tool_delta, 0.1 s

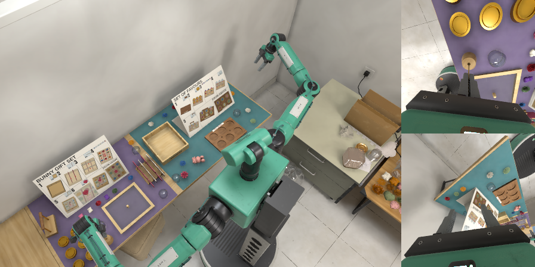R 335 1348 1373, -45 89 -10, 22 0 -98, 62. L -529 1525 365, 14 99 4, -35 1 94, 2. Base. Camera 1630, -2 84 54, 100 2 0

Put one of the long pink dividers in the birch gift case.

R500500500 L500500500500500500528 B500500500
